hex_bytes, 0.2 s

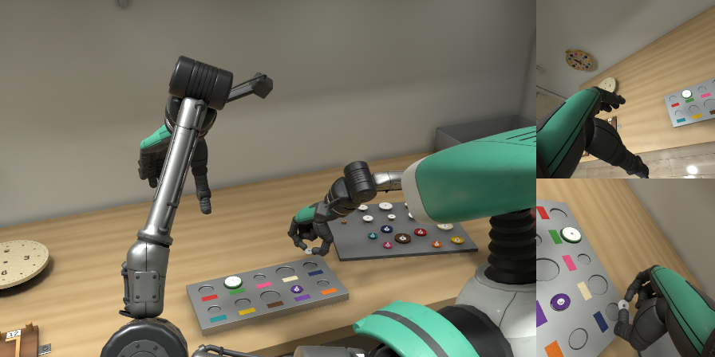R 70 684 1036, -1 100 0, -77 -1 64, 5, tips 18 32 107, 18 60 108, 7 44 67, -10 41 59, -21 40 54. L -134 393 770, 0 100 0, 57 0 -82, 96, tips 15 12 123, 21 -106 124, 4 -106 125, -13 -107 122, -28 -104 102. Base. Camera 1578, -1 44 90, 100 3 0

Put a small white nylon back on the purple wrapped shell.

9E575C84C8037FE7B9FAF800800800800800800800800800800800800800800800800800800800800800000800800800800800800800800800800800800800800800800800800
